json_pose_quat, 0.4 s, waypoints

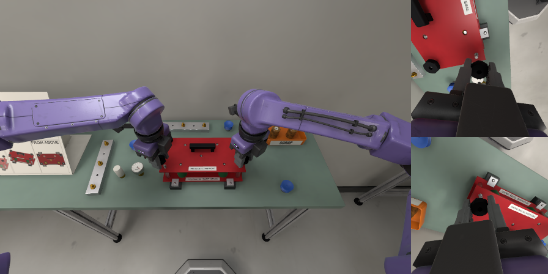R 430 -116 147, 0 0 -100, -60 80 0, 30. L 427 137 148, -1 0 -100, -92 40 1, 30. Base. Head 0 52. Camera 126 0 638, 62 0 -78, 0 -100 0
{"right": {"position": [0.430, -0.116, 0.147], "rotation": [0.000, 0.317, -0.949, 0.001], "gripper": 0.030}, "left": {"position": [0.427, 0.137, 0.148], "rotation": [0.002, 0.549, -0.836, -0.002], "gripper": 0.030}, "base": [0.000, 0.000, 0.000], "head": [0.000, 0.901]}

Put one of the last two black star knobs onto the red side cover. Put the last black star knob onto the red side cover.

{"right": {"position": [0.433, -0.113, 0.130], "rotation": [0.000, 0.551, -0.834, 0.001], "gripper": 0.020}, "left": {"position": [0.431, 0.131, 0.131], "rotation": [0.000, 0.798, -0.602, -0.001], "gripper": 0.000}, "head": [-0.003, 0.900]}
